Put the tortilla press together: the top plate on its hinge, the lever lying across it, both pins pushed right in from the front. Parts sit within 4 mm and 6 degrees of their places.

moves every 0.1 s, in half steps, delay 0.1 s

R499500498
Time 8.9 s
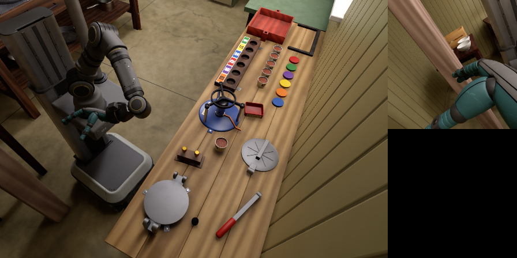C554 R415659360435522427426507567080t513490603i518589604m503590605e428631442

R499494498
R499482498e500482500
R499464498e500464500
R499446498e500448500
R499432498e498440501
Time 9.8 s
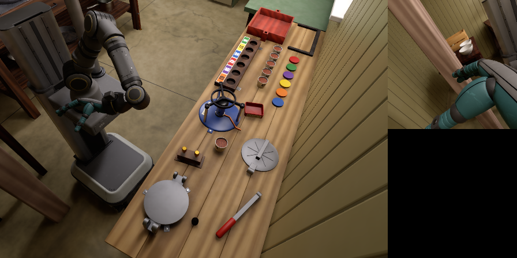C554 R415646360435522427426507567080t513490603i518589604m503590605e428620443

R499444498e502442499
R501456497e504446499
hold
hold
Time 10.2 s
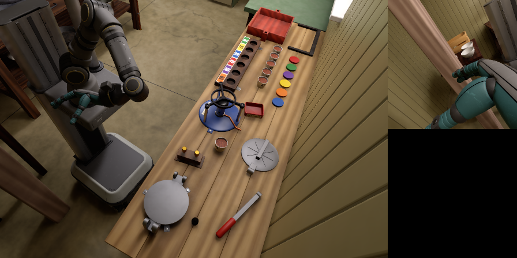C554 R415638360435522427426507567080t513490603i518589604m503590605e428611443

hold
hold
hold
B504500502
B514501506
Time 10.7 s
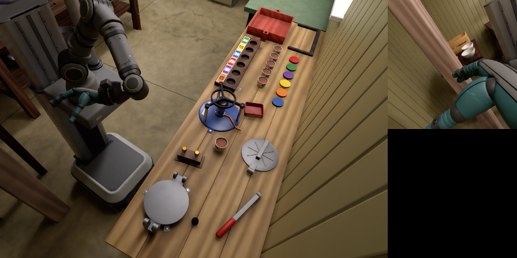C554 R415636360435522427426507567080t513490603i518589604m503590605e428609442

B529502511
B543504516
B554505520
B561506523
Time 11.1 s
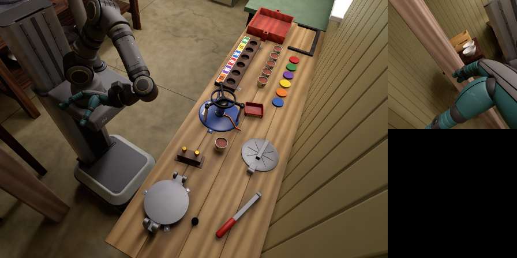C554 R426636356437522425424507565080t513490603i518589604m503590605e437609438

B564506525
B564506525
B560505524
B552504520
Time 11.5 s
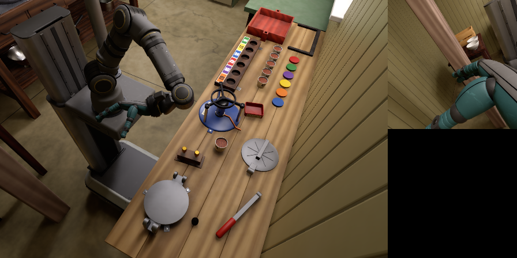C554 R455636347443522421420507560080t513490603i518589604m503590605e460609430

B541503516
B527502511
B513501505
hold
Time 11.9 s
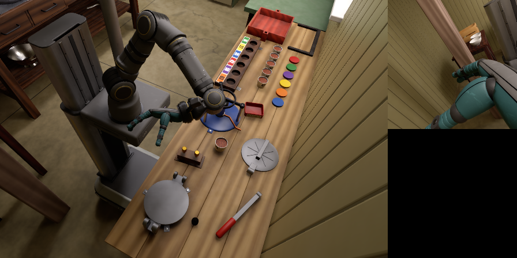C554 R476637341446522418417507556080t513490603i518589604m503590605e476609425

hold
hold
hold
hold
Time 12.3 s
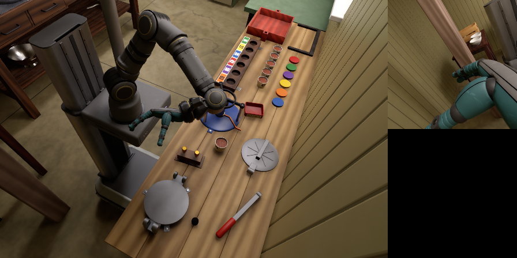C554 R476636342447522418417507556080t513490603i518589604m503590605e476609425

Ri499500500m500496500
Ri498500500m500476497
Ri496500500m501455480
Ri496500500m501456466
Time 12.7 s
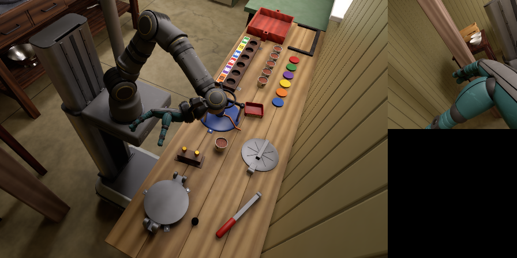C554 R476636341447522418417507556080t513490603i517589604m503581605e476609425

Rm501474463
Rm500491477
Rm501498491
Rm501499497
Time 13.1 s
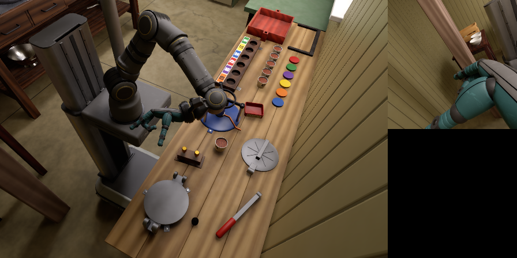C554 R476636341447522418417507556060t513489603i513588604m505537566e477609425

hold
R502496495499498498500
R506488487500490494500m500500499
R515474473499478487500e481488505
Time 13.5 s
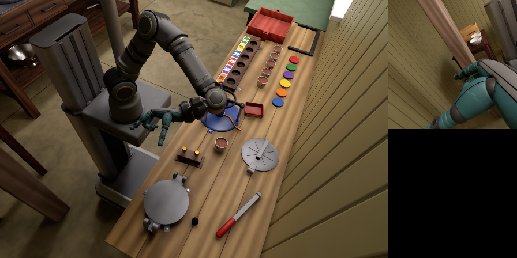C554 R476636341447522418417507556060t513489603i513588604m506536563e476609425

R527456458497464482500e467482508
R539434440497450475500e455478511
R549410426496436472500e440472506
R556390412493424471500e426466498
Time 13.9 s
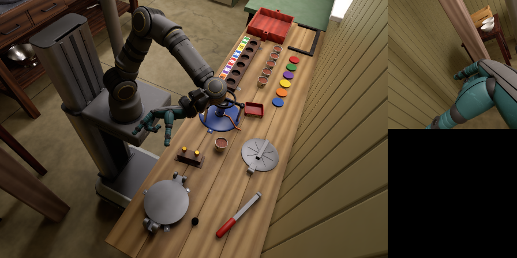C554 R482628333470526408408519535060t513489603i513588604m506536562e470605426

R563372403489412472500e416464487
R569358394484404476500
R572354387481400484500
R573358382476398492500e417478440
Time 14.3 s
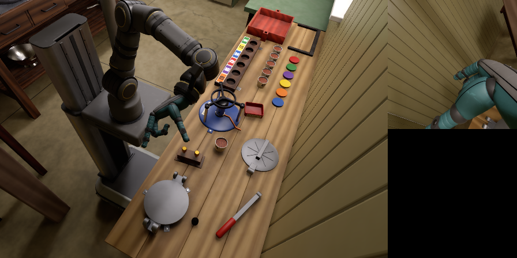C554 R492610320513522403405532495060t513489603i513588604m506536562e461601425

R576374379469400503500e429484422
R582398379465402514500
R595432384461406526500
R608466396456410536500e489512399
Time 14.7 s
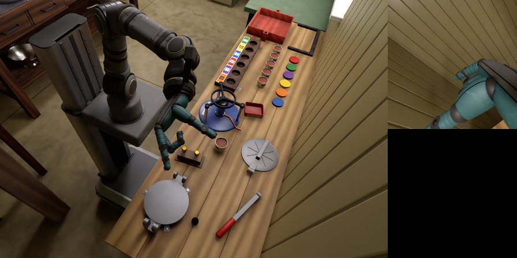C554 R505590302560510421422526444060t513489603i513588604m506536562e448598414

R621500415453414544500e510520404
R637532439448418550500e533526412
R650558466448422554500e546530420
R652578493449428556500e555534432
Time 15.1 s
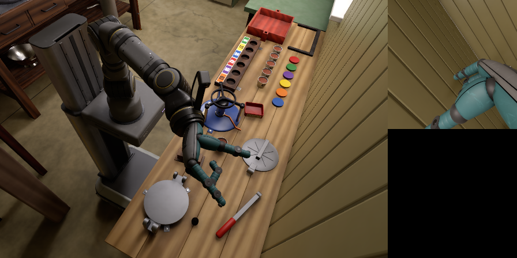C554 R526591289589514456458489410060t513489603i513588604m506536562e449601395

R645586515451434555500e560534445
R634588530454440552500e561534457
R616582539460446546500e557530470
R593570541467456536500e548526479
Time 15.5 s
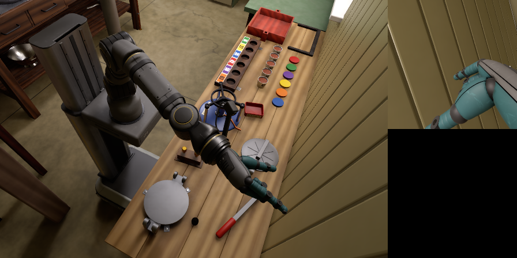C554 R546603292593530479492462408060t513489603i513588604m506536562e456605389

R567554536476466526500e536520488
R542536525483478517500
hold
hold
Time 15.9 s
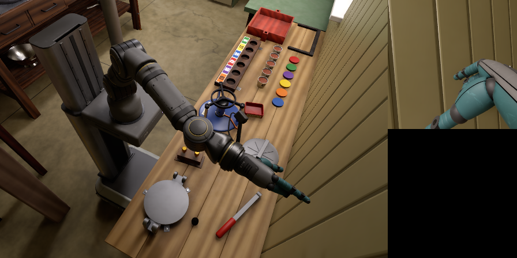C554 R556612297590542491514451414060t513489603i513588604m506536562e462609386

hold
hold
R503526507507504512500t500504501i500496501
R503554514513510523500t500509501i500490501
R505588524516518535500t500512501i500488500
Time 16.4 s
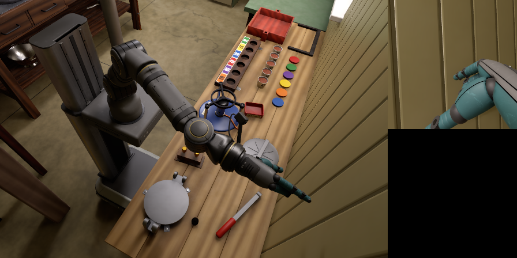C554 R557613298590544491516451415058t513490604i513586605m506536562e463609386

R503610529515522539500t500513500i500491499
R504624533509524539500t500512500i500491499
R503630535503524535500t500505500i500495500
R507630534496518527500t500505500i500496500
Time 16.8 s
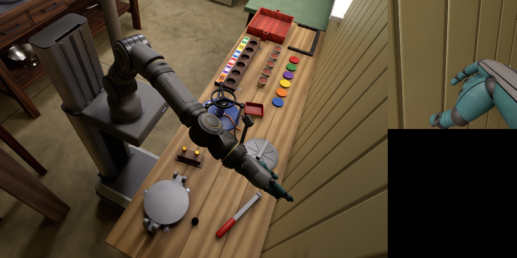C554 R557629302579560488516461409036t513506605i513572605m506536562e466608391

R508624533491512521500t500507500i500493500
R511618534487504516500t500502500i500499500
R518618542485494510500t500506500i500493500
R526618552485484506500t500499500i500502500
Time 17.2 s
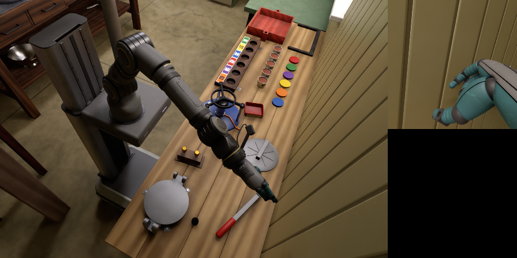C554 R558649307569570479513460409026t513512605i513566605m506536562e466608391

R534620562487474501500
R539620568491464499500
R541620574498456501500
R541616579505450502500
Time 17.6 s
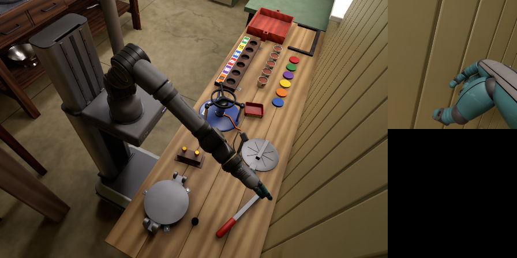C554 R563668315569570481523454414027t513511605i513567605m506536562e464612382

R537614584515446505500
R532612588523444508500
R527610592529442515500
R521608593535442523500
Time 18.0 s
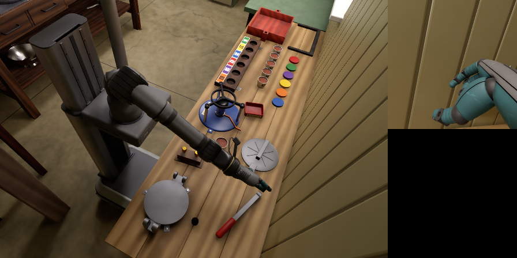C554 R569686329569572503546459422028t513511605i513567605m506536562e462622369

R512606592537444531500
R503600585540448536500
R496590574536454538500
R493570560529464532500
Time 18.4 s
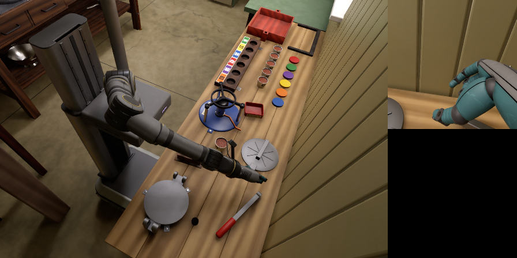C554 R571705346550577540575485435028t513511605i513567605m506536562e458642356

R494544539519476521500
R495522521511488511500
hold
hold
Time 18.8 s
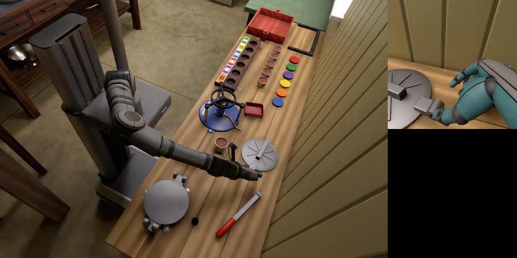C554 R570712352536577553583499445028t513511605i513567605m506536562e459648355

hold
R504512505
R506526510
R509542518
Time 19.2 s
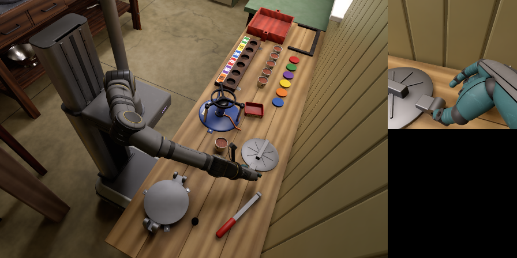C554 R570712353535576554584501445028t513511605i513567605m506536562e459648355

R510548520
R509546518
R508538514
R505524507
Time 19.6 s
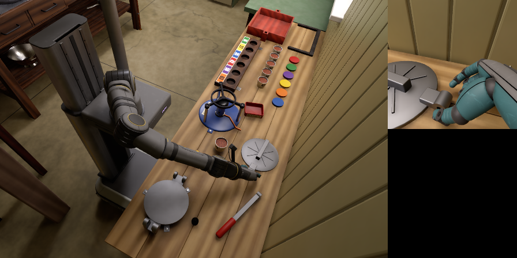C554 R572720356535576554584501445028t513511605i513567605m506536562e463652355

hold
hold
hold
R500500500
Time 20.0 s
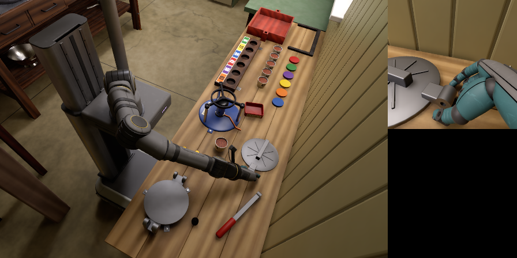C554 R572722356535576554584501445028t513511605i513567605m506536562e463653355

hold
Rt500503500i500497500
Rt500505500i500495500
Rt500505500
Rt500505500i500496500
Rt500504500i500496500
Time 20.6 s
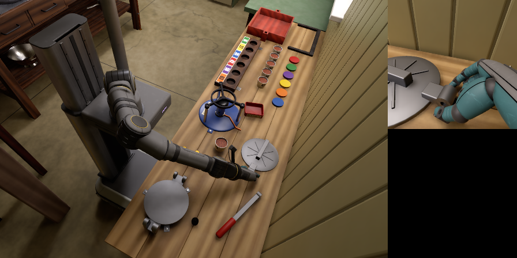C554 R572722356535576554584501445021t513515605i513563605m506536562e463653355

Rt500504500i500496500
Rt500504500i500496500
Rt500505500i500496500
Rt500505500i500496500
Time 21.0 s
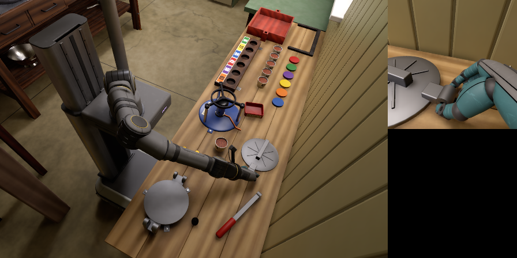C554 R572722356535576554584501445014t513520605i513558605m506536562e463653355

Rt500505500i500496500
Rt500505499i500495499
Rt500506498i500493498m500500499
Rt500508498i501492498m500500498
Rt500508498m500500498
Rt500509498i501492498m500500498
Rt500510498i501491498m500500498
Rt500511497i501490497
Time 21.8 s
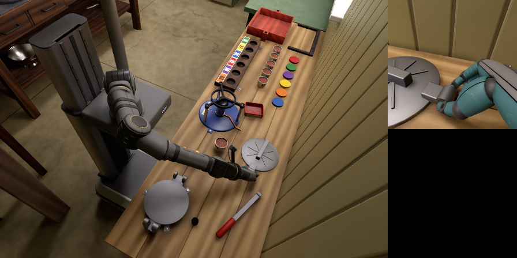C554 R572722356535576554583500445009t513524605i513555605m506536560e463653355

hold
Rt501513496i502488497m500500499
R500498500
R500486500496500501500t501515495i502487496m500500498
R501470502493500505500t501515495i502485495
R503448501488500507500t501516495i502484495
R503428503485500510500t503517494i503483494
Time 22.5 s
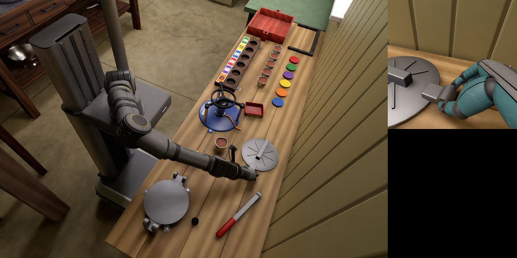C554 R572721356534577553584500445008t512525604i513555605m506537557e464651355

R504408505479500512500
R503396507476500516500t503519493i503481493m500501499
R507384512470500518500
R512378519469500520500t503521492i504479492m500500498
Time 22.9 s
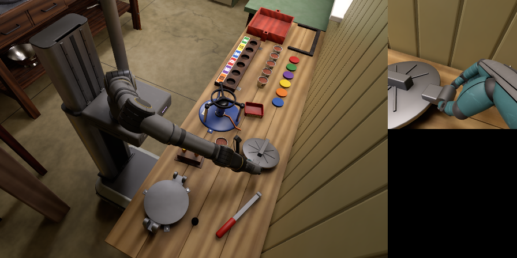C554 R573708357528585544584500445008t513525604i513554605m506537556e468633364

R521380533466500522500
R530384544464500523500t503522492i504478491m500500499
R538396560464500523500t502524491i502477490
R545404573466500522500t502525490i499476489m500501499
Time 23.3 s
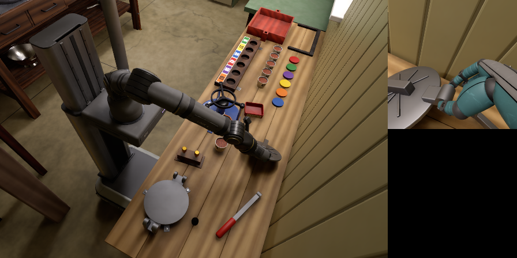C554 R575694361519594530584501445008t514525604i518554605m506537555e472622376

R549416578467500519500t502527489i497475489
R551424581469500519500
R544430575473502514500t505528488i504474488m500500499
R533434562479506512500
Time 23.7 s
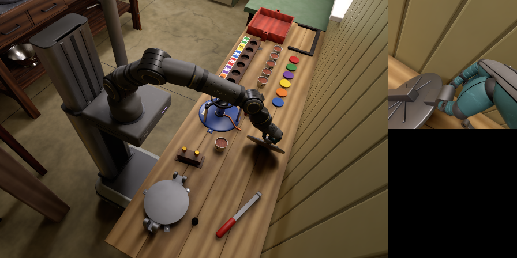C554 R584681373506599511583501445008t512525604i516554605m506538554e482618392

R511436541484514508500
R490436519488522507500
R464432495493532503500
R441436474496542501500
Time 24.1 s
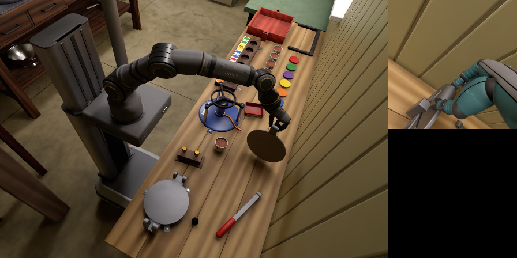C554 R587674379501600502580501440009t514524605i513554605m506538553e485618397

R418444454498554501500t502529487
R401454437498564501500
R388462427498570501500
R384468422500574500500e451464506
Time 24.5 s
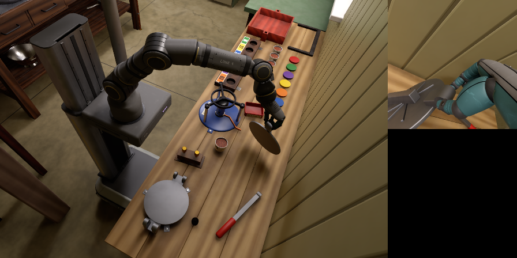C554 R577667375500600501563500422008t515525604i513554605m506538553e480612401

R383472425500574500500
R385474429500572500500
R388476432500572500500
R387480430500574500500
